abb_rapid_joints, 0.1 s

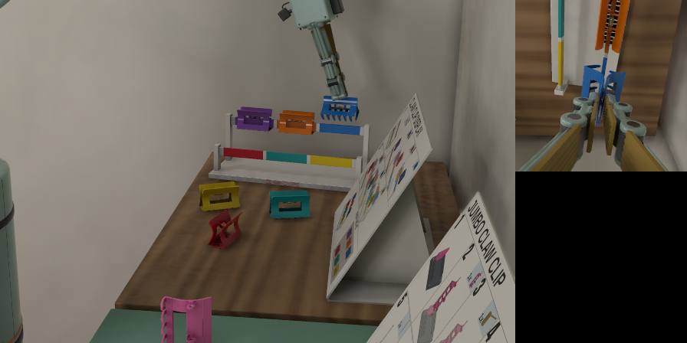R joints 31 54 69 -22 51 81, 843 -606 990, -5 -31 -95, 99 -16 0, 8. Torso joints 160. Camera -1140 -656 1386, 95 11 -29, 12 -99 1
MoveAbsJ [31.2,54.0,69.5,-21.5,51.4,80.7], vmax, fine, tool0;
g_MoveTo 8.4;
Set_torso [159.7];

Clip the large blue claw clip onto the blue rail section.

MoveAbsJ [31.4,53.8,71.9,-22.2,47.5,81.3], vmax, fine, tool0;
g_MoveTo 6.2;
